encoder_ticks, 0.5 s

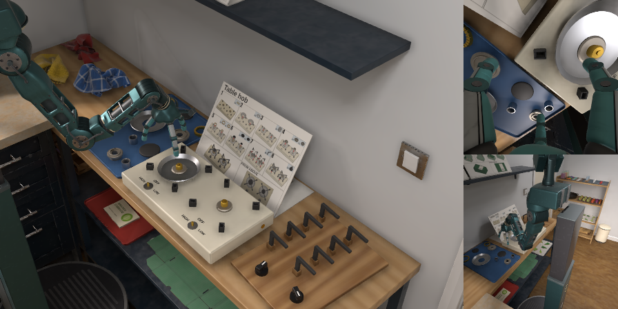R joints 29 19 109 25 -95 148, 475 -163 118, 0 -1 -100, -98 -22 0, 148, tips 0 -84 152, 73 42 152, -73 42 153. Torso joints 757. Base. Camera -404 -1516 1343, 51 59 -63, 76 -66 0
2373,2260,3284,2330,972,3733,148,0,-84,152,73,42,152,-73,42,153,757,0,0,2048

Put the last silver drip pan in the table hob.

2147,2275,3250,2310,1006,3762,147,0,-84,152,73,42,152,-73,42,153,757,0,0,2048
